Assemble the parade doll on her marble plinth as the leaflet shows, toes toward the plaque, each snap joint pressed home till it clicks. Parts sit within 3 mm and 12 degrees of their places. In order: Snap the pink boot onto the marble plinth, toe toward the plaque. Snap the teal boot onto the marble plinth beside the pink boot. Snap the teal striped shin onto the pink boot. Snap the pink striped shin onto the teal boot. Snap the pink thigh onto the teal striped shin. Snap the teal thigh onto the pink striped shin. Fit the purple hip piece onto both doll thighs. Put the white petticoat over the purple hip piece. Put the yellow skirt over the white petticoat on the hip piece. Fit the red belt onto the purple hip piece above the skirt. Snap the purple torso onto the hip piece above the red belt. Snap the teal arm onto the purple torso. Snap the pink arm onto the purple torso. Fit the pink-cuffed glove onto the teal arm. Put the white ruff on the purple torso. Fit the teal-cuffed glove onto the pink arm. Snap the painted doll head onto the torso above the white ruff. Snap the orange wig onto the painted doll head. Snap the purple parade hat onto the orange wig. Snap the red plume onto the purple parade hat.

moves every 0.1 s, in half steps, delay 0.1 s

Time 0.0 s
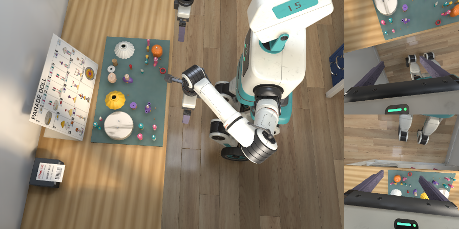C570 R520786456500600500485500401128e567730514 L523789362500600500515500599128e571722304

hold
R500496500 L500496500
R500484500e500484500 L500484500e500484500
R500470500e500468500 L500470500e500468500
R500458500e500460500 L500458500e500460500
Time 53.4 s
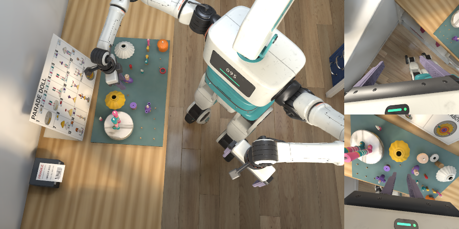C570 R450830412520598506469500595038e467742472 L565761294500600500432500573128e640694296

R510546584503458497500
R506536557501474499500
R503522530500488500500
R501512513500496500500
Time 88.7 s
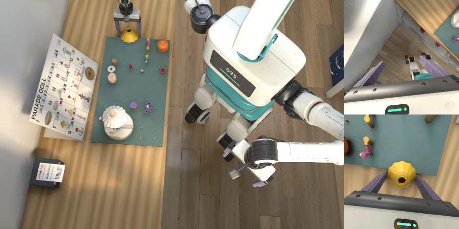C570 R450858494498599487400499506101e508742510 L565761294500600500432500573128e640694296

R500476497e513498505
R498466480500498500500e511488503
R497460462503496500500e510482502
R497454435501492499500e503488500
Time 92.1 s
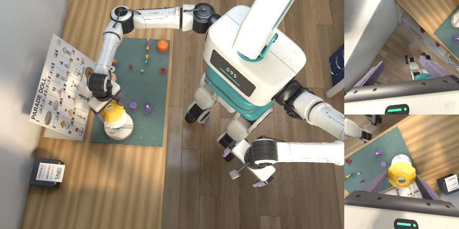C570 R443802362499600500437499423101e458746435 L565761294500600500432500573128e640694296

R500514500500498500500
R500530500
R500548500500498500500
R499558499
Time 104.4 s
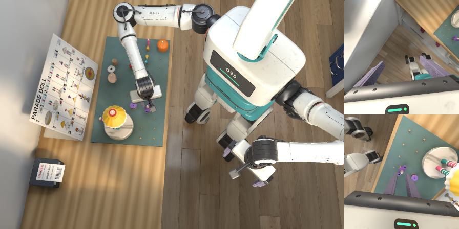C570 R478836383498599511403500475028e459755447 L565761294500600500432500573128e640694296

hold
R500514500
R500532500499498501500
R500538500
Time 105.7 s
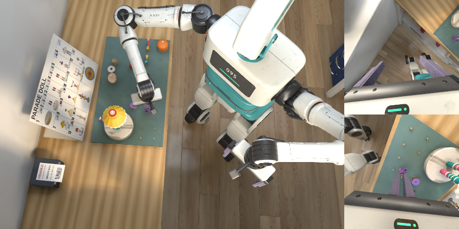C570 R478843383497599510403500474011e460758447 L565761294500600500432500573128e640694296

R494450497500512500500
R489432494500528500500
R478426482500552500500
R470428476501572499500e496472490
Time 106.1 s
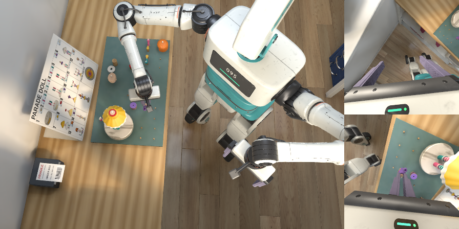C570 R475829381499599510400499497011e459754447 L565761294500600500432500573128e640694296

R468436475500580500500e496470490
R471448478500582500500
R475456482500584500500
R477460481500584500500
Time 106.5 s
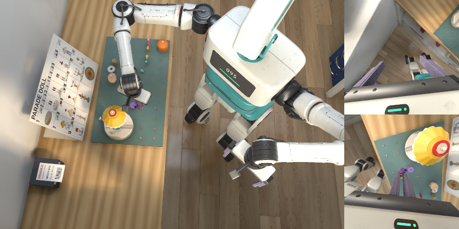C570 R469817376506599508418500557011e459749446 L565761294500600500432500573128e640694296

R478464482500584500500
R479464484501584501500
R479464484501584501500
R479466484500584500500
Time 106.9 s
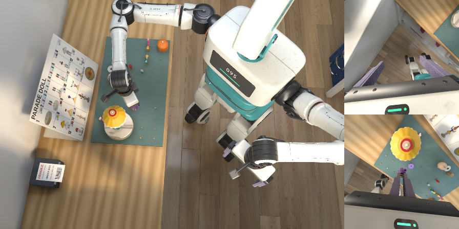C570 R464809373510599504469500595011e459746445 L565761294500600500432500573128e640694296

R478466482499584501500
R477464481499584501500e500480500 Le499500499
R475460479500584500500e500478497
R472456479500584500500e500480494
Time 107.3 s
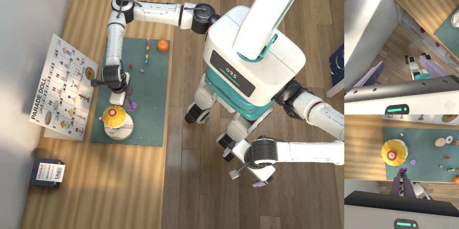C570 R459800368509599496533500594011e459743445 L565761294500600500432500573128e640694296

R467452476500584500500e500476489
R461446473500580500500e501476483
R461446473500568500500
R463456475500554500500
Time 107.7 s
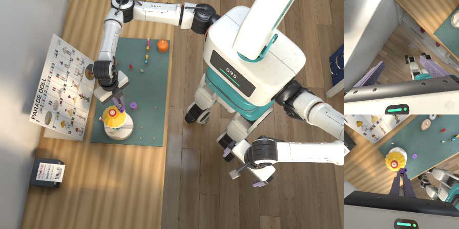C570 R451789363506599491581500559011e459738441 L565761294500600500432500573128e640694296

R474480484500534500500
R486502491499516501500
R494508497
R499504499
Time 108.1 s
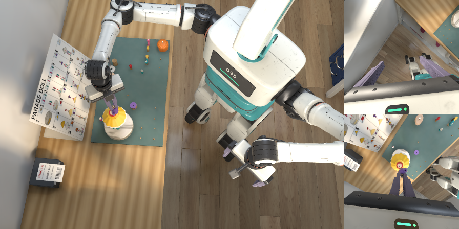C570 R447787360504599490589501545011e459737439 L565761294500600500432500573128e640694296

hold
hold
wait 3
R490504504
R480510508
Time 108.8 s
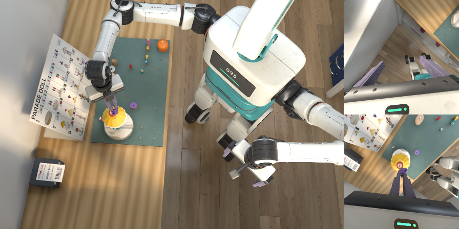C570 R447788360504599490589501545011e459737439 L565761294500600500432500573128e640694296

R480518508499502499500
R486522505
R491522503
R497520500
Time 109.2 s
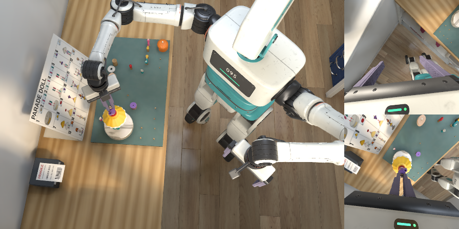C570 R443792362505599489590500544011e458739440 L565761294500600500432500573128e640694296

R500518500
R500514500
R501514501
hold
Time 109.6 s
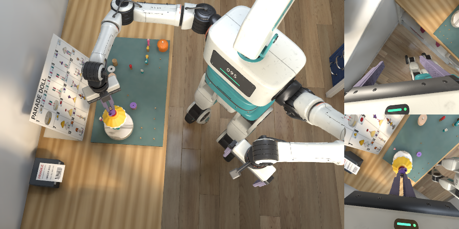C570 R443793361504599489590501544011e458740440 L565761294500600500432500573128e640694296

hold
R499504501
R499496501
R500494500
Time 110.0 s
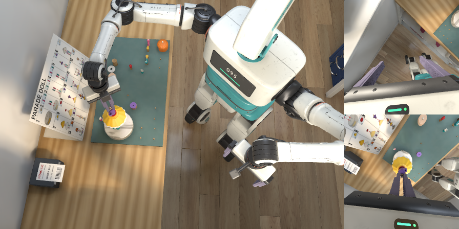C570 R443793362505599489590500544011e458740440 L565762294500600500432500573128e640694296

hold
hold
hold
hold
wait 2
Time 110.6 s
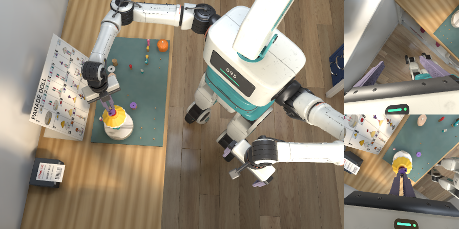C570 R443793361505599490590500544011e458739440 L565761294500600500432500573128e640694296

R500504500
R500506500500500500512
R501506501
hold
hold
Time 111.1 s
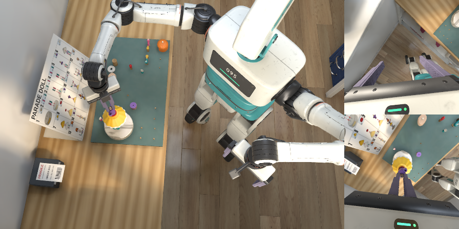C570 R443794362505599490590501544023e458740440 L565761294500600500432500573128e640694296

R500498500500500500508
R500486500
R500472500
R504460513
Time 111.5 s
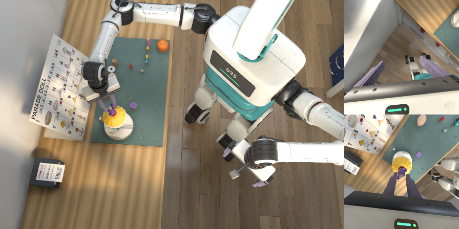C570 R443792362505599489590501544031e459739440 L565761294500600500432500573128e640694296

R512460530500502500500
R521490560500506500500
R528526586503508500500
R535552599503512500500
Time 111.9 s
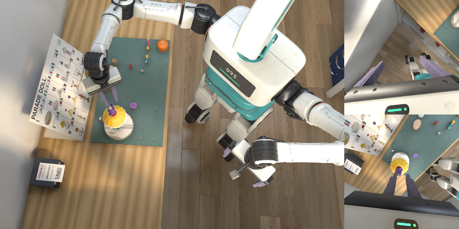C570 R447787371504599489591501542031e460739452 L565761294500600500432500573128e640694296

R537562602503514500500
R537566605506516500500
R536566603507520499500
R536566603507522499500
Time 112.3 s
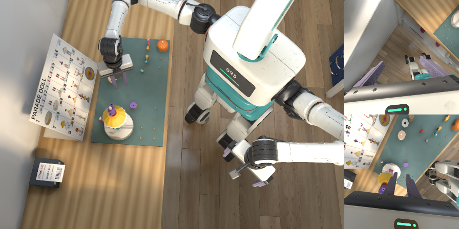C570 R454801394501600492595501531031e468745475 L565761294500600500432500573128e640694296

R536566603506524500500
R536566603506524500500
R536566603507524499500
R536566603507522499500e581498572 Le500500500
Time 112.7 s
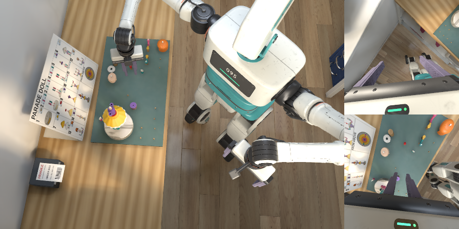C570 R462816417500600496599501513031e484746495 L565761294500600500432500573128e640694296

R536564603504518499500e587494564
R536564600503516500500e590490556
R536564600504514499500e586486545
R534560592504510499500
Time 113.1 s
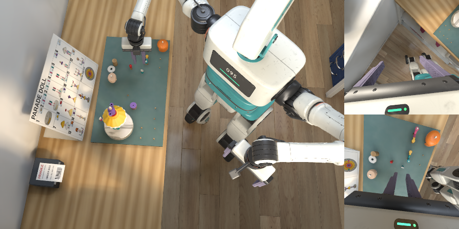C570 R470831440500600499600500499031e504744508 L565761294500600500432500573128e640695296

R527552576503506500500
R518538552503504500500
R509526527
R504514510500502500500
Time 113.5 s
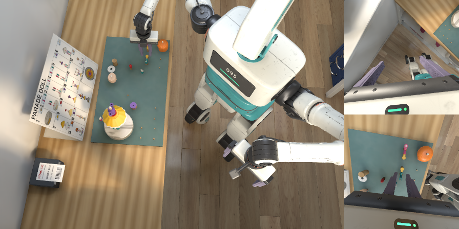C570 R475841455500600501600500494031e512740511 L565761294500600500432500573128e640694296

R501504504
hold
hold
hold
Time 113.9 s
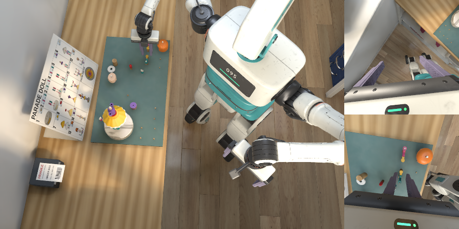C570 R476842456500600500600500493031e513740511 L565761294500600500432500573128e640694296

R497508497
R496518498500498500500
R497530500
R500538500
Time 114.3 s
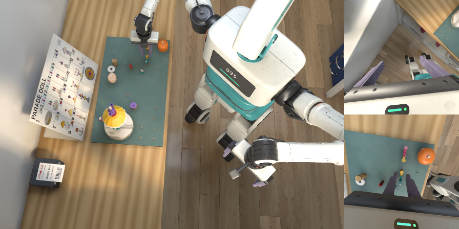C570 R475846455500600500600500494031e510741510 L565761294500600500432500573128e640694296

R499532499
R499520499500500500469
R500510500
hold
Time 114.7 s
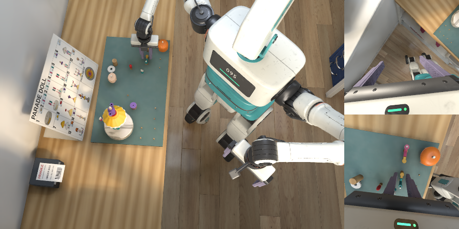C570 R475851455500600500600500494031e506741509 L565761294500600500432500573128e640694296

hold
hold
hold
R500498500
R500488500e515504508
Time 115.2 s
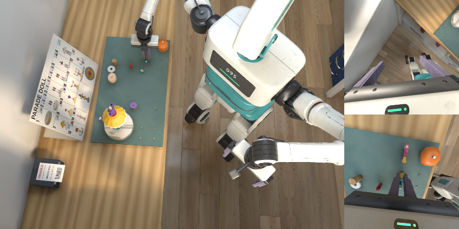C570 R475851455500600500600500494014e506741509 L565761294500600500432500573128e640694296

R500474500e524502511
R499454496500496500500
R495440488500490500500
R487436463500474500500
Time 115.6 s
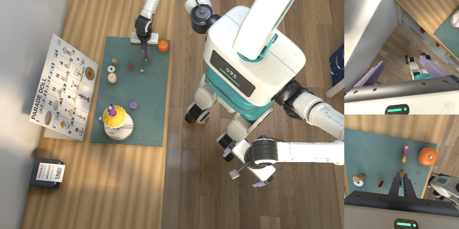C570 R475843455500600500600500496014e511741511 L565761294500600500432500573128e640694296

R475436435500456500500
R468438415500436500500
R465442407500422500500
R466448414500416500500
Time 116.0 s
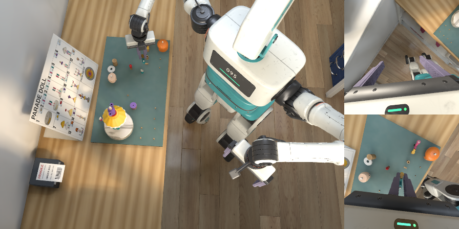C570 R469829440500600500593500536014e497743504 L565761294500600500432500573128e640694296

R470454424500414500500
R475460433499414499500
R477464440499414499500
R477466443499412501500
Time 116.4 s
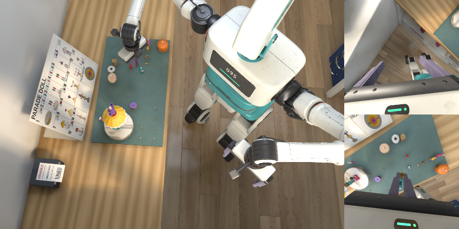C570 R463819423501600501552499586014e482746493 L565761294500600500432500573128e640694296

R478466444499412501500
R478466444500414500500
R479468443500414500500e458494446 Le499500499
R478466441500412500500
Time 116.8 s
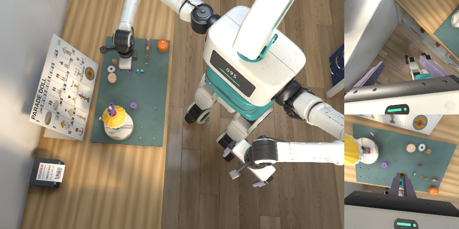C570 R458811410501600501487500599014e472746482 L565761294500600500432500573128e640694296

R477462440499414501500
R475462435500414500500
R473458430500412500500
R468452418499414501500
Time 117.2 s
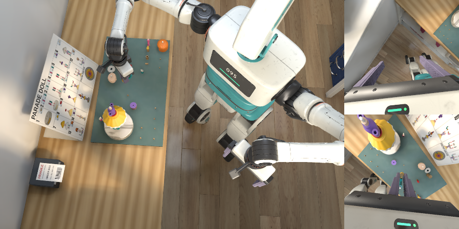C570 R453803396500600501428500569014e464744467 L565761294500600500432500573128e640694296

R465446410499418501500e471474407
R466448411500432500500
R470456421499448501500
R479474443499466501500
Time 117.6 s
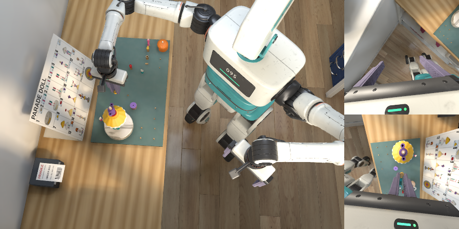C570 R446791377501600501402500520014e459739446 L565761294500600500432500573128e640695296

R487490468499482501500
R493498487
hold
R499500499500500500500
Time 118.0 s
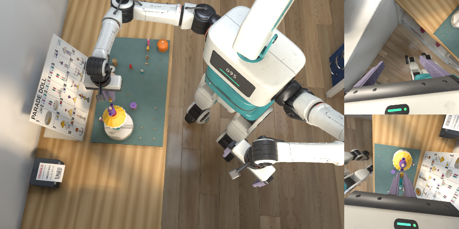C570 R444789370500600500400500508014e459738442 L565761294500600500432500573128e640694296

hold
R500502500
hold
hold
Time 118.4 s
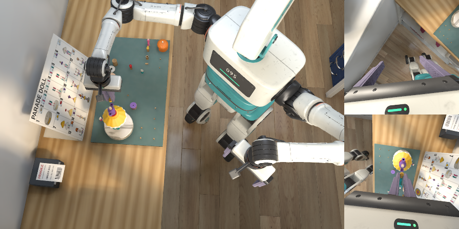C570 R443789370500600500400500507014e459738442 L565761294500600500432500573128e640695296

hold
R500508494500498500500
R500516489
R500520492
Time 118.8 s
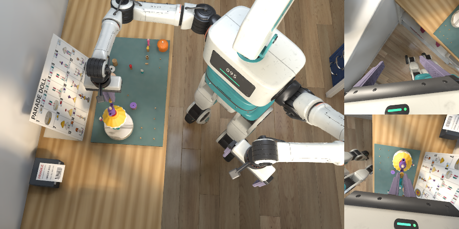C570 R444791369500600500400500506014e459739441 L565761294500600500432500573128e640695296

R500520497
R501520499
R500518500
R500518500
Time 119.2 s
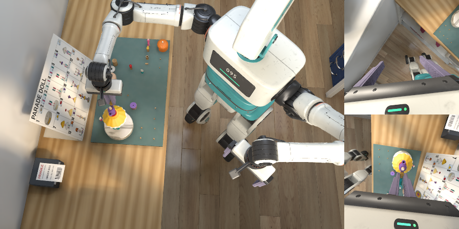C570 R444795369500600500400500507014e458741441 L565761294500600500432500573128e640695296

R500514500
R500514500
hold
hold
R499504501
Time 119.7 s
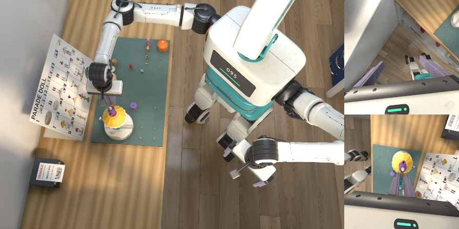C570 R444796369500600500400500507014e458741441 L565761294500600500432500573128e640694296

R499496501
R500494500
hold
hold
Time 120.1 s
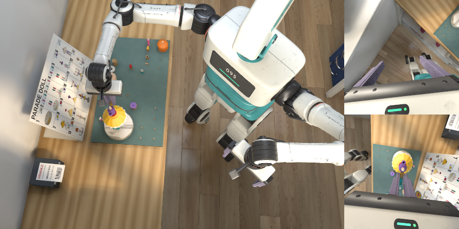C570 R444795369500600500400500507014e458741441 L565761294500600500432500573128e640695296

hold
R500498500
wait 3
R500502500
R500506500500500500513
R500506500
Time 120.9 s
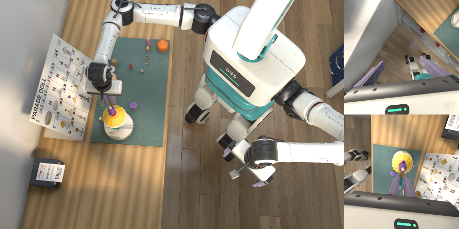C570 R444795369500600500400500507014e458741441 L565761294500600500432500573128e640695296

hold
hold
R500498500500500500505
R500488500
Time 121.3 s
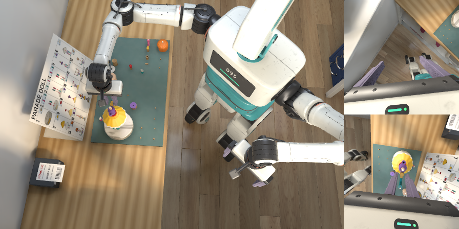C570 R444796369500600500400500507032e458741441 L565761294500600500432500573128e640695296

R500472500
R501448504500506500500
R504434513500514500500
R514452539500522500500
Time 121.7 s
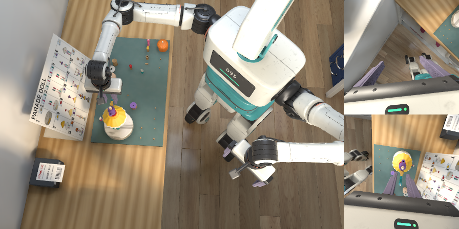C570 R444787369500600500400500510031e459737441 L565761294500600500432500573128e640695296

R522486567500532500500
R528522589499548499500
R532548599497562500500
R532558596499572501500
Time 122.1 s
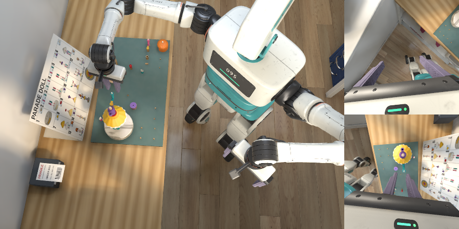C570 R449787385499600499408500540031e462740461 L565761294500600500432500573128e640695296

R529556590500580500500
R525552583500584500500
R524548576499584501500
R523546572499584501500
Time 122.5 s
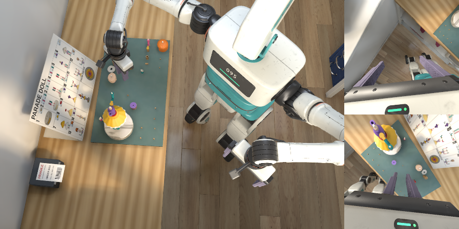C570 R455799405497600498448500585031e471745481 L565761294500600500432500573128e640695296

R522542567499584501500
R520540566501584501500
R520540566501584501500
R520542566501584501500
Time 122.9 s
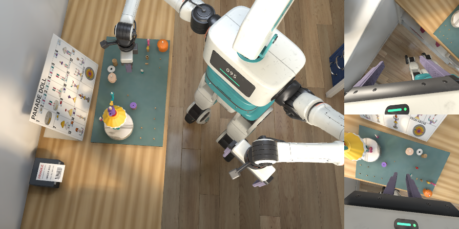C570 R460808420495600501510500599032e483746494 L565761294500600500432500573128e640695296

R520542569501584501500e552502544 Le500498500
R523544572503584503500
R526546574503584503500
R528552583503584500500
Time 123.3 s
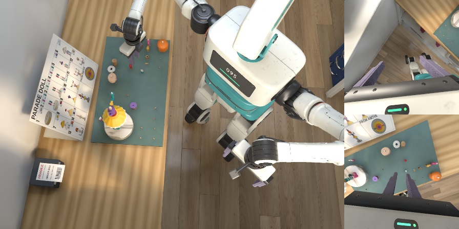C570 R465818436494600505568500573031e496745504 L565761294500600500432500573128e640694296

R529556590503582500500e576492541
R532560596504574502500e581490537
R533562597503566503500e580486527
R531558589503552500500e569488521
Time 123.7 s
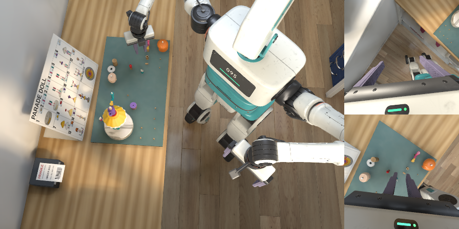C570 R471831456498600509598500521031e513742512 L565761294500600500432500573128e640694296

R524548573501538499500
R515536549500524500500
R509524527501512501500
R502512511
